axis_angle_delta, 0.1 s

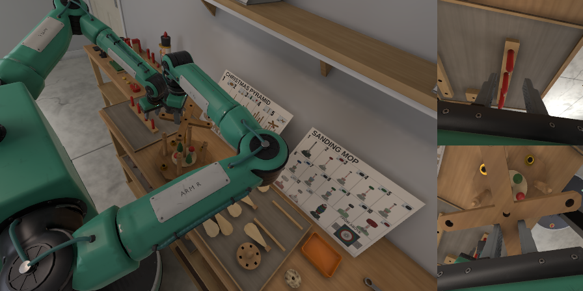R 502 45 259, 1 1 -100, -76 -65 -1, 25. L 500 262 119, -2 34 -94, -100 -1 1, 42. Base. Camera 181 -432 773, 52 42 -74, 74 -65 14

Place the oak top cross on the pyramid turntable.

right position: 0.0 -0.1 -1.2; rotation: 0.11 -0.96 -0.25 0.1; gripper: 0.0
left position: 0.0 0.0 0.0; rotation: 1.00 -0.07 0.05 0.1
base: 0.0 0.0 0.0
